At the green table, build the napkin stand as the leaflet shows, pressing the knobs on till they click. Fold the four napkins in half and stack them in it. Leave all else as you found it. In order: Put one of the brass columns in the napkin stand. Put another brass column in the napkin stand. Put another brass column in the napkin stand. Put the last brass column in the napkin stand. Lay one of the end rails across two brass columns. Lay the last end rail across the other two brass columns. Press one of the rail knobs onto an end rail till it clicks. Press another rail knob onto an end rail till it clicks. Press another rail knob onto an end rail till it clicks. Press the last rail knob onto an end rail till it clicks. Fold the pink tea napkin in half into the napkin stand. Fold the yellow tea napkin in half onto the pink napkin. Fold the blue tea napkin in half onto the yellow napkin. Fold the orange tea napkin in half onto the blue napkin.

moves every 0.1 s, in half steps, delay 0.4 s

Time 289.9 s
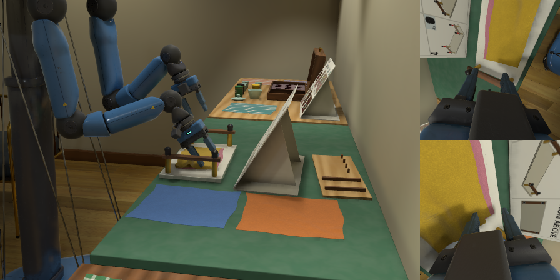C515 R506619651556582490581443485050e395588643 L496592709545589492412545516050e413588742

R500480500
R498466501
R494452500501500502500
R488440498502500504500
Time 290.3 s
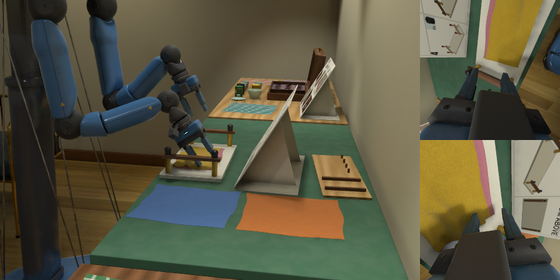C515 R504619651556582490581443485050e394588643 L496592709545589492412545516050e413588742

R480438498500500506500
R470444500500500511500
R460450502502500510500
R451456503502498510500
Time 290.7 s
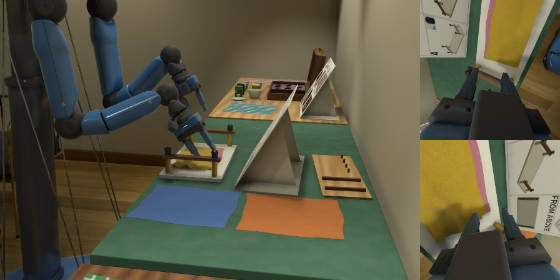C515 R503610651556583490581444485050e396587644 L496592709545589492412545516050e413588742

R451464501502498510500
R455472502501500508500
R463482500500502506500
R474488500500500504500
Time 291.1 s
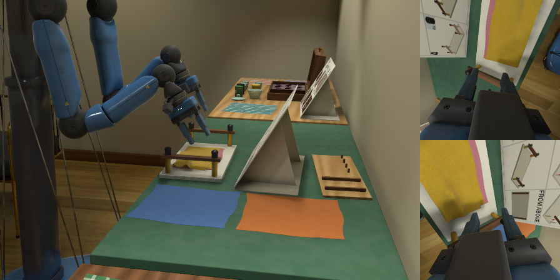C515 R496598651550586491585449485050e398587644 L496592709544589492412545516050e413588742

R487492501
R496498502
hold
hold
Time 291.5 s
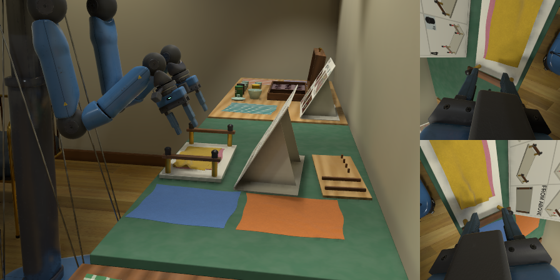C515 R486592651545589492587454485050e396588644 L496592709545589492412545516050e413588742

R508504494500502500500
R520508485497502499500
R530514479495502498500
R536518476494504496500
